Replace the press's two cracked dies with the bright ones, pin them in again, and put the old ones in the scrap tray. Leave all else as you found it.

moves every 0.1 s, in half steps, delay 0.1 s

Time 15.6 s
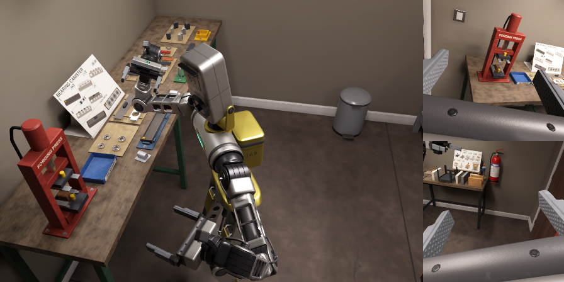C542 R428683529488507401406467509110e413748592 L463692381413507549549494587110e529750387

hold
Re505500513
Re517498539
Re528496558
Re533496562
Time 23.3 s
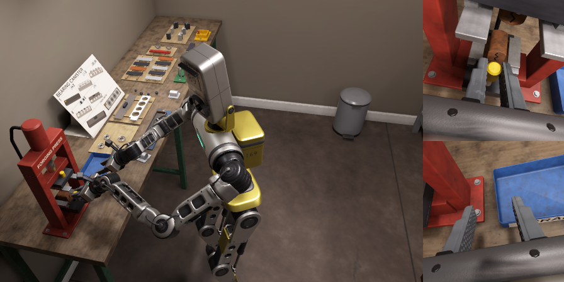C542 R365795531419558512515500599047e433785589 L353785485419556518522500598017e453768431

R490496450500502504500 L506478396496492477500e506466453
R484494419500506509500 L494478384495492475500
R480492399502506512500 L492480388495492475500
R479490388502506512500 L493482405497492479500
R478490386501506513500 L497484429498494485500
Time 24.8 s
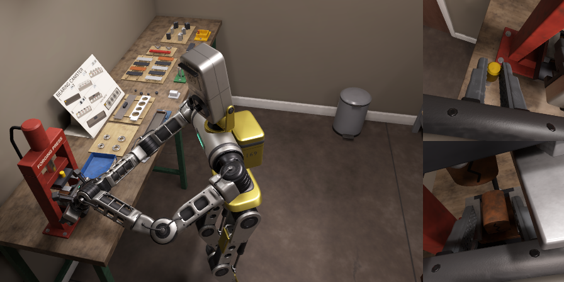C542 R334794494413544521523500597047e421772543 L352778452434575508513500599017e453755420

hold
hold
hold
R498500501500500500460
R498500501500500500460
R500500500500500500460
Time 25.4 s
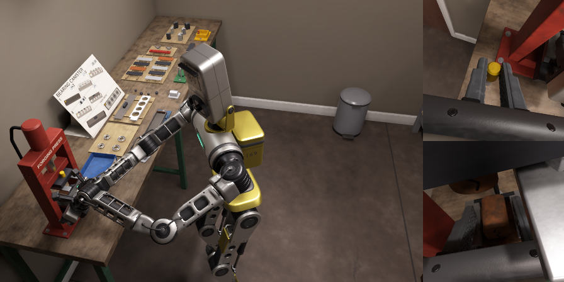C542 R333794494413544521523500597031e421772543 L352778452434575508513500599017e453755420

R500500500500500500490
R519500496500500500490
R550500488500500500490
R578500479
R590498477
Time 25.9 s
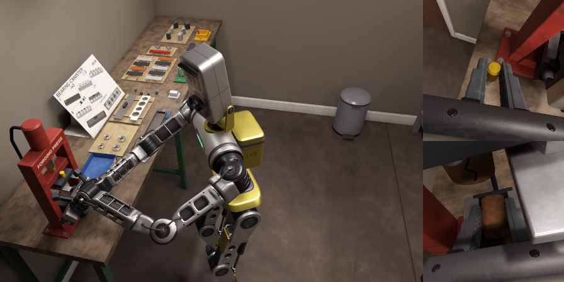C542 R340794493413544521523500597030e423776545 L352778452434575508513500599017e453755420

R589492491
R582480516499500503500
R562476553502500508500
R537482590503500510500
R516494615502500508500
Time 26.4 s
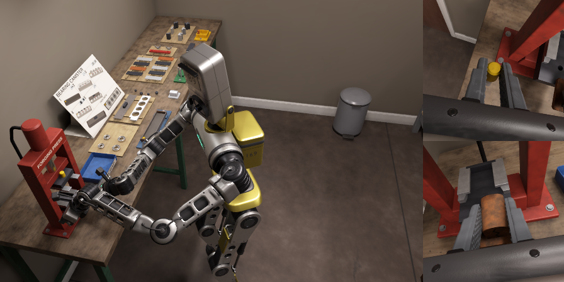C542 R361791498412542520522500597030e427784558 L352778451434575508513500599017e453755420

R508500624502500508500
R500506622501500506500
R489514619
R478526611500502500500 L500500500
R468534598499502494500
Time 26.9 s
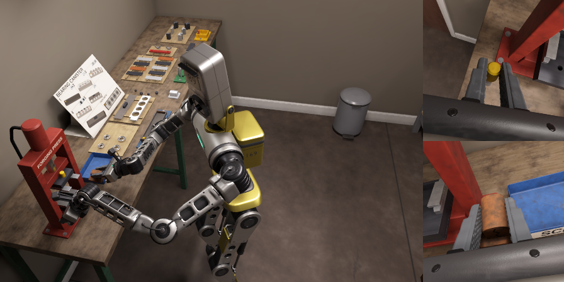C542 R361794529410539520522500598030e432784589 L352778452434575508513500599017e453755420

R466532579498502492500
R476522559499500494500
R488510536500500496500
R495502516
R499498503
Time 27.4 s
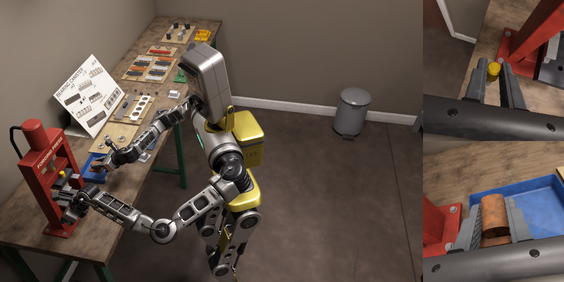C542 R354801546413544520523500597030e435781599 L352778452434575508513500599017e453755420

hold
hold
hold
R494522501501498502500
R488546502501496502500
R490552503
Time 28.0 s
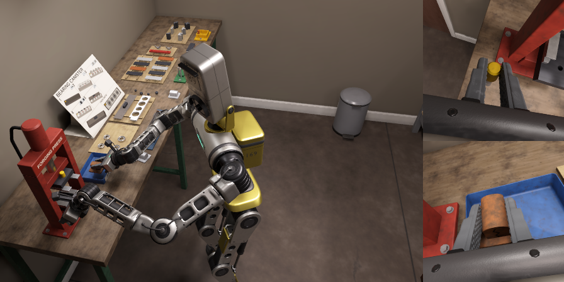C542 R353806546412544519521500598030e436782599 L352778452434575508513500599017e453755420

R496540500
R500528500500498500500
R500518500
hold
R502500499
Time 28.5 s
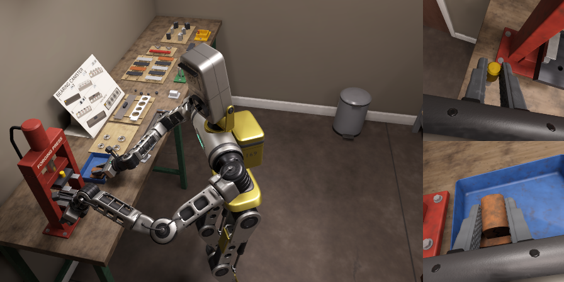C542 R352813546412544518520500598030e437783598 L352778452434575508513500599017e453755420

hold
hold
R500500500498500501516
hold
hold
R503502501
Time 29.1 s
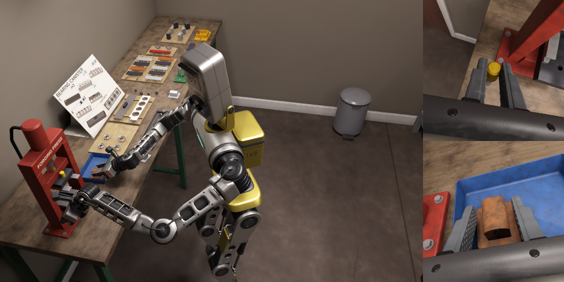C542 R352813546412544518520501598046e437783598 L352778452434575508513500599017e453755420

R504496500
R511470499
R522442502501500502500
R535442529502502503500
R543458561502504508500
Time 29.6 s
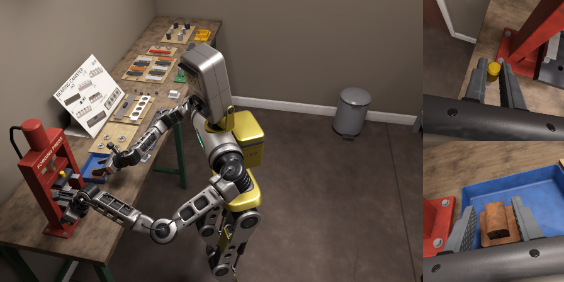C542 R356804548411542519521500598046e438781603 L352778451434575508513500599017e453755420

R549480592502504512500
R553492610503504514500
R555496618504506516500
R556494620504506516500
R553490619504504516500
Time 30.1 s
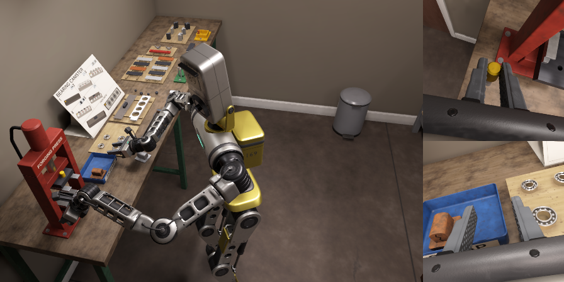C542 R371801577407530524525500597046e452764626 L352778452434575508513500599017e453755420

R551488620503502514500
R555490618
R557494617502502503500
R558498616
R559500618499500498500
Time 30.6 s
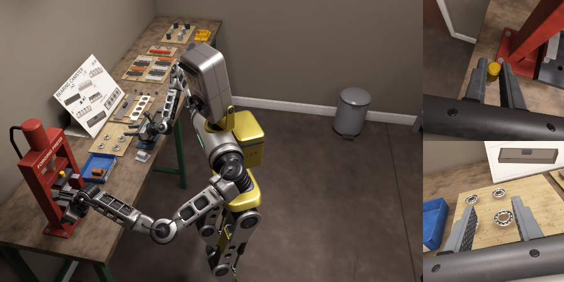C542 R386799608406523524525500597046e456729635 L352778452434575508513500599017e453755420

R562502619498500497500
R564504618500502496500
R563506616499502494500
R563506616499500494500
R565506615499500494500
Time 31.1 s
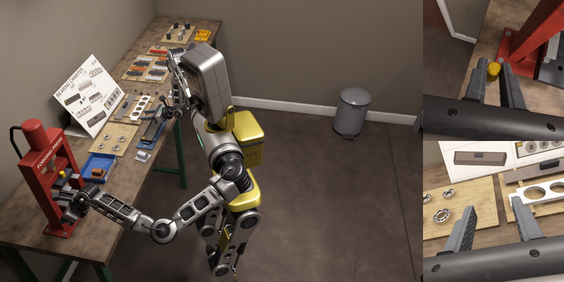C542 R403800639407527523524500597046e453712631 L352778452434575508513500599017e453755420

R564506613498500492500
R564506613496500493500
R565508612497500495500
R566508614499502494500
R566508614498502492500
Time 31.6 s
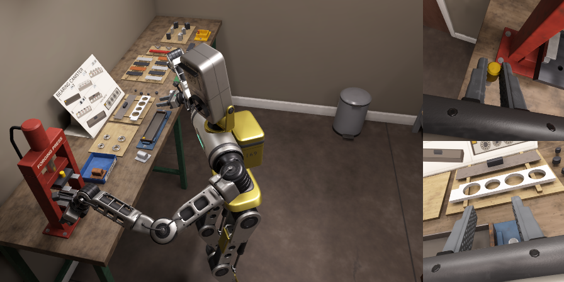C542 R420801670408534521523500597046e454717632 L352778452434575508513500599017e453755420

R564508613498500492500
R564508613499500494500
R562508610499502494500
R559508600499502494500
R545506580500502496500
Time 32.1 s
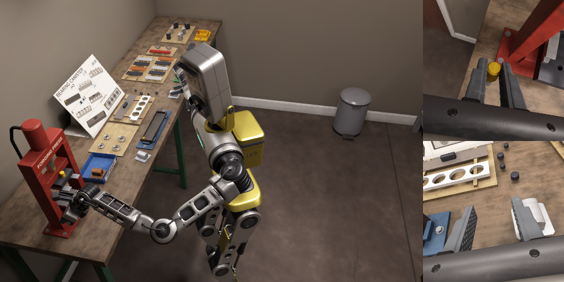C542 R437803699411541519522501598046e462736637 L352778452434575508513500599017e453755420

R532504558501502497500
R518502531
hold
hold
hold
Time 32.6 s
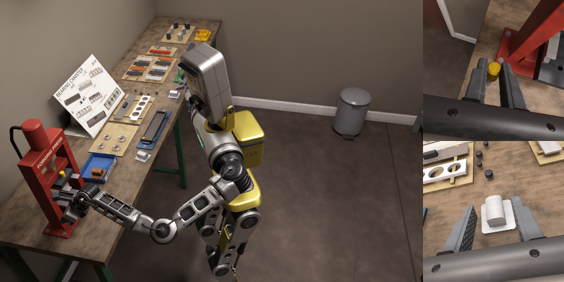C542 R441804706411542520522500598046e468744637 L352778452434575508513500599017e453755420

R483520503500500500511
R465538503
R463542503500502500500
R470536503
R477530504
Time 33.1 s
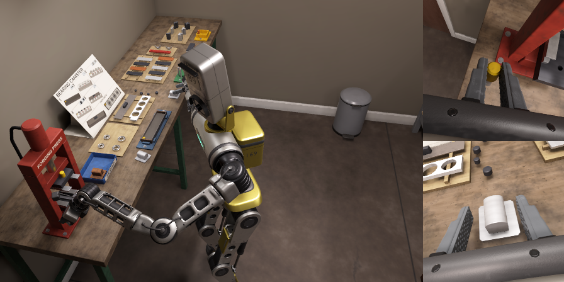C542 R434811707412542521523500597057e469750636 L352778452434575508513500599017e453755420

R483524503
R491514500
hold
R500500500
hold
R501500502502500499460
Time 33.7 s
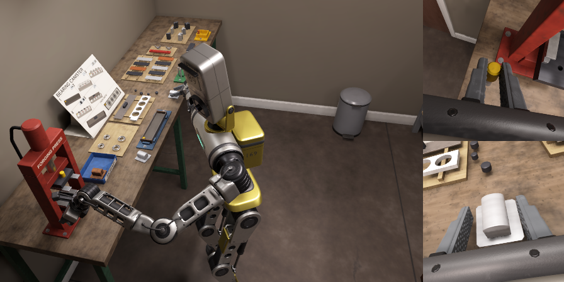C542 R432815708412542521523500597057e471753636 L352778452434575508513500599017e453755420

R500500500502500499460
R500500500500500500460
R500500500500500500490
R500494500500500500490
R499468498501500502490
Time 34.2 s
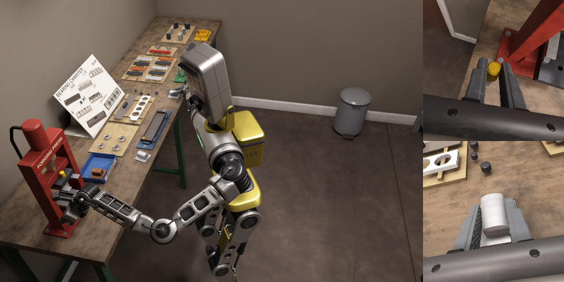C542 R432815708412542521523500597030e470753636 L352778452434575508513500599017e453755420

R496436493
R486426471503498505500
R477438442502498508500
R467458413501498511500
R459470390502498512500
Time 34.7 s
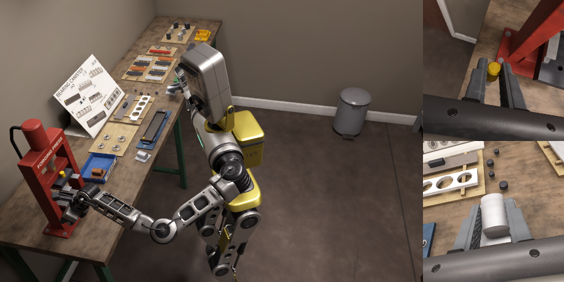C542 R428801696410538521523499597030e459730636 L352778452434575508513500599017e453755420

R457478378503498514500
R456480376503496514500
R457480378503496514500
R455480379503496514500
R455480379503496514500
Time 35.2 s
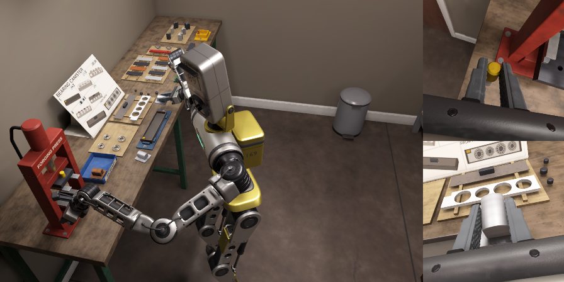C542 R416797664406527521522499598030e454714632 L352778452434575508513500599017e453755420

R457478378502498515500
R458480379502498515500
R458480379504496516500
R457480378504496516500
R458480379502498515500
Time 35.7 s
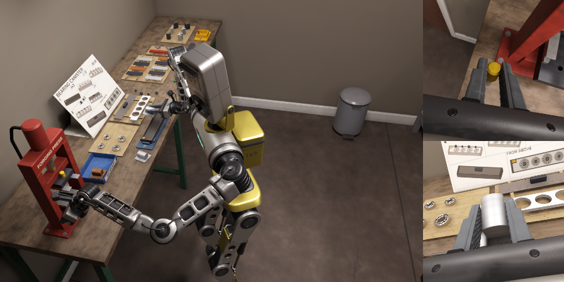C542 R404791629403513520520499598030e455713632 L352778452434575508513500599017e453755420

R458480379502498515500
R459482378503498514500
R459482378502498512500
R459482378502496512500
R459482378502496512500
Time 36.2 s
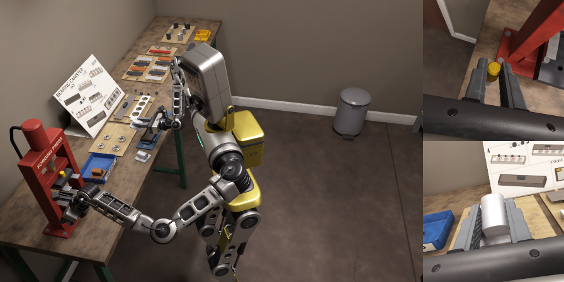C542 R394788600402503519519499598030e457731635 L352778452434575508513500599017e453755420

R461484377501498511500
R461486377502498508500
R463488376
R464492375
R463494374499496498500e461614414
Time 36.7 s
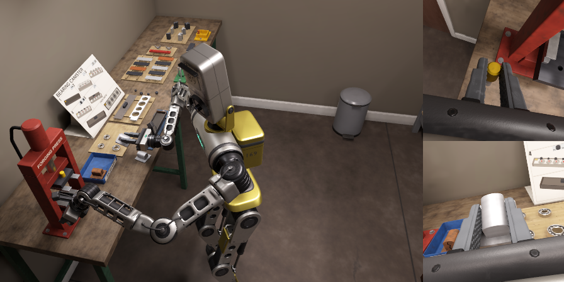C542 R384785568402498519519499598030e454768625 L352778452434575508513500599017e453755420

R466498374499496494500e454596402
R470504373498496488500e453582391
R473510371496498481500
R473512371494498478500
R474512372496500477500
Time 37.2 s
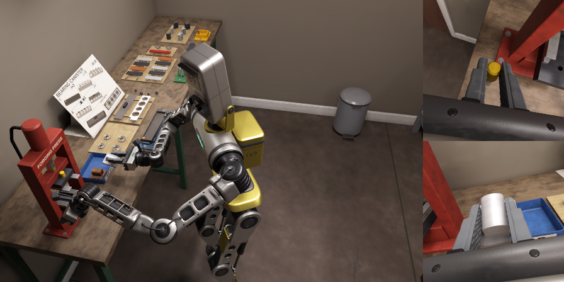C542 R375787534402512518518500598030e442789595 L352778452434575508513500599017e453755420

R473512375496500477500
R473512375494502478500
R472512376494502478500
R474510379495504480500
R475508390496504481500
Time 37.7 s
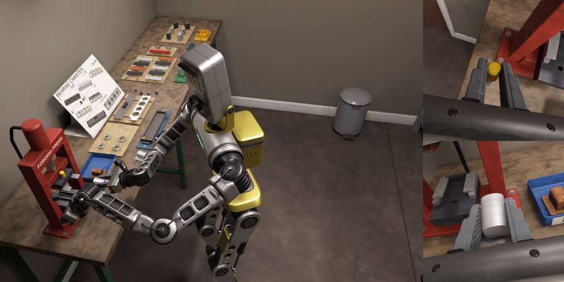C542 R367790502408534520521499598030e434791558 L352778452434575508513500599017e453755420

R481506412496502484500
R486504434496502489500
R494502464
R498498488
hold
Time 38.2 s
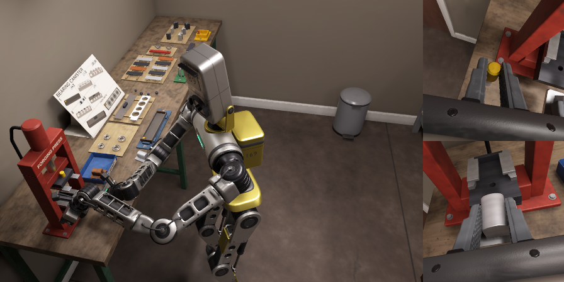C542 R364792487412543521523499597030e433786543 L352778452434575508513500599017e453755420

hold
R478502506
R458506510499500503500
R452506513
R461504508
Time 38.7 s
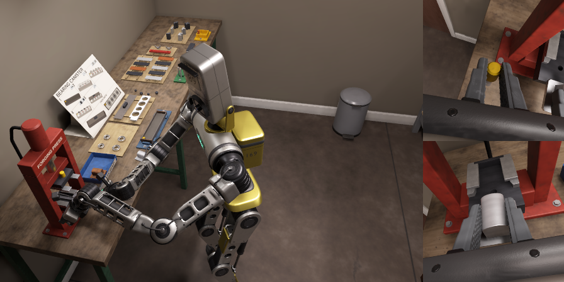C542 R357793489412542521523500597030e431784544 L352778452434575508513500599017e453755420

R467502507
R470502508
R473500508
R474500507
R484500504
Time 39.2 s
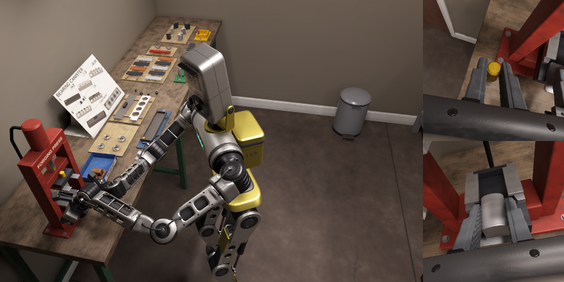C542 R349794491412542521523500597030e428782544 L352778452434575508513500599017e453755420

hold
hold
R473500506
R446498514
R436498517
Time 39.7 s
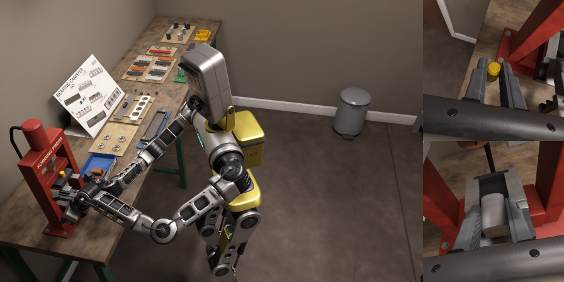C542 R343794492412542521523500597030e426779543 L352778452434575508513500599017e453755420

R443498513
R459498509
R475498505
R489498501
hold
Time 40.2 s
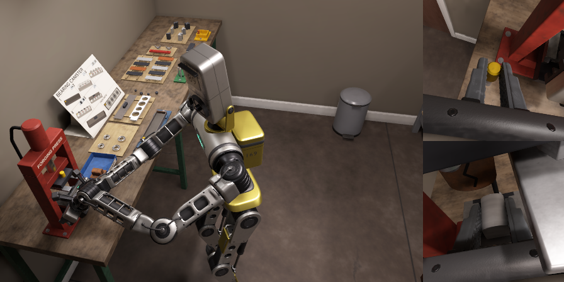C542 R333794494412542521523500597030e424775542 L352778452434575508513500599017e453755420

R497498502
hold
R500498500500500500500
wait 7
R500498500500500500520
R500500500
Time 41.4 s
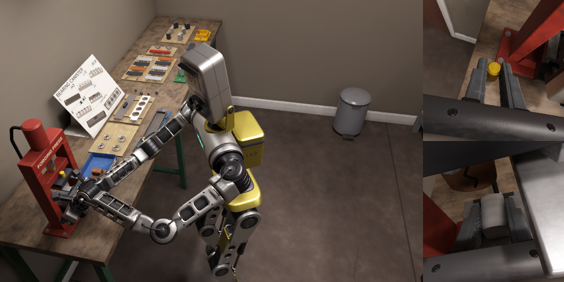C542 R333793494412542521523500597050e423775542 L352778452434575508513500599017e453755420

hold
hold
hold
R512500498
R531500494
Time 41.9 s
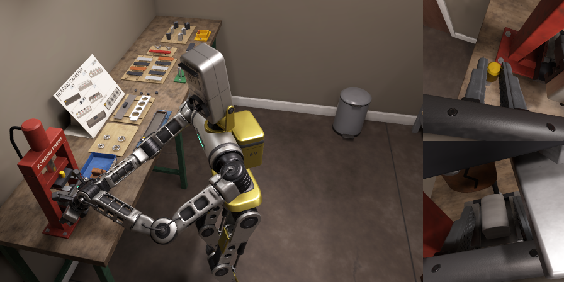C542 R334794494412542521523500597050e424775542 L352778452434575508513500599017e453755420

R545500491
R555500488
R567496497501498506500
R581492514503496514500
R570498548505492525500 L501502522500502504500
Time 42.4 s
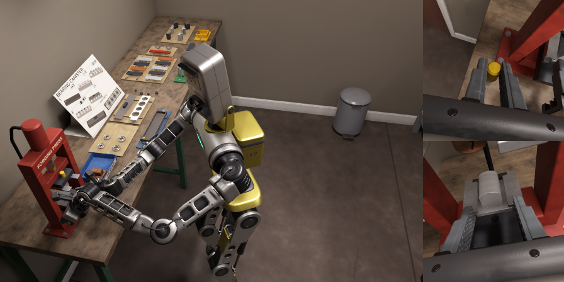C542 R351793494409538520521500598050e429784548 L352778451434575508513500599017e453755420

R543506584506486536500 L504510555502504512500
R522512605507482542500 L505518587504506519500
R515512604506482543500 L505520607504508523500
R514510582503486535500 L507520615505510525500
R511506560502490524500 L506520613505510525500
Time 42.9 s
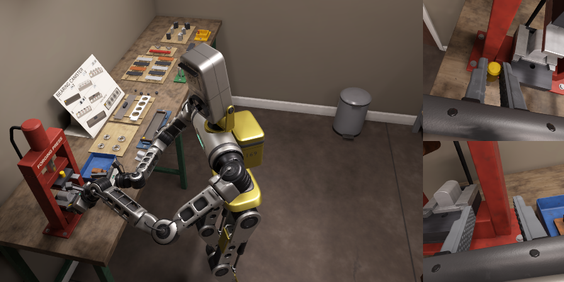C542 R358795517400504507507500600050e436791581 L353783474423562515519500598017e454764426

R506502536502494515500 L491520594505508520500
R502502515 L468520570503504514500
L454520544502502508500
L452516525
R500500500500500500500 L466508510
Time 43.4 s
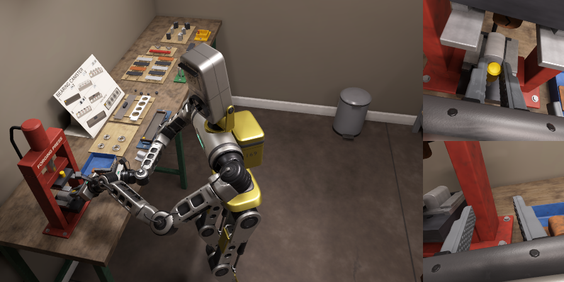C542 R359796522400497504504500600050e438790587 L345788492417553519523500597017e449767439

L485502502
hold
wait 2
L502502499
L502504499
L502508499
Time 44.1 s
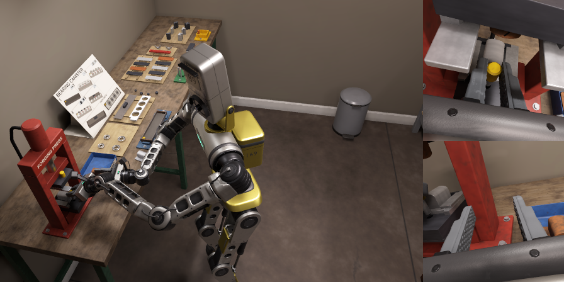C542 R359796522400497504504500600050e438790587 L344789492417553519523500597017e449766441

L500510500
L500512500
L500512500
L500510500
L500510500
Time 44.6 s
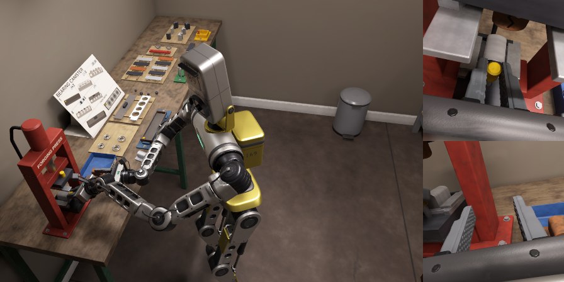C542 R359796522400497504504500600050e438790587 L344792492417553519523500597017e449767441

L500510500
L500510500
L500510500
L500510500
L500508500
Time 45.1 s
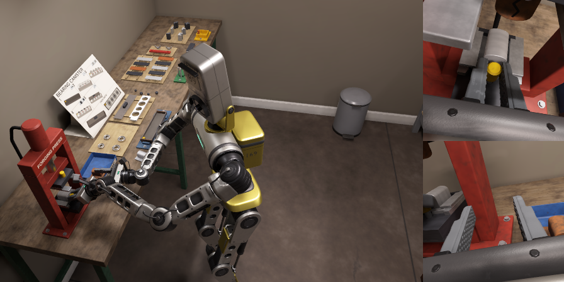C542 R359796522400497504504500600050e438790587 L344794492417553519523500597017e450768442

hold
hold
L500504500500500500520
hold
hold
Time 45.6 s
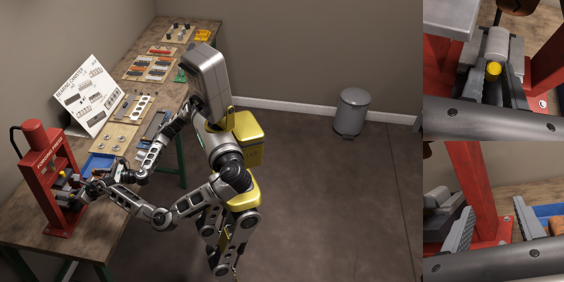C542 R359796522400497504504500600050e438790587 L344795492417552519523500597037e450768442

hold
L505498497
L522494494
L542488490
L571476483499500498500e534524446
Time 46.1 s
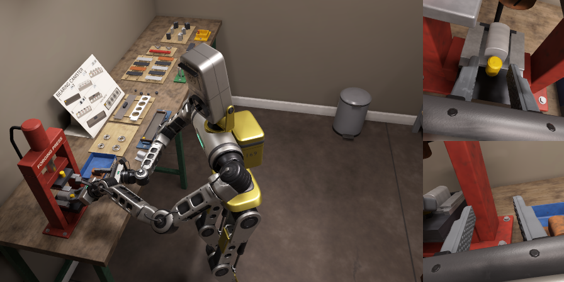C542 R359796522400497504504500600050e438790587 L348794491417552519523500597037e452770437

L587458479500500496500e536516438
L568424482499500489500e510482453
L536392491496500484500e478446478
L511374499495502482500
L495378503496502481500
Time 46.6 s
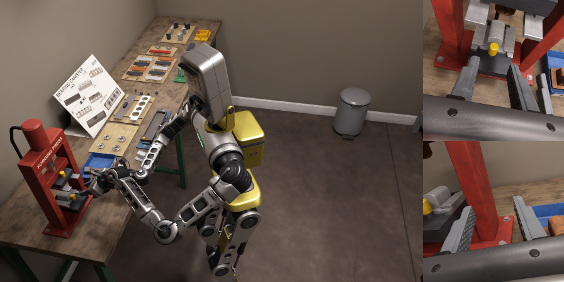C542 R359795522400497504504500600050e438790587 L362768487424562518523500597037e452763428

L468406509497500483500
L444442515498500488500
L435480516
L439504514499500498500
L447514512
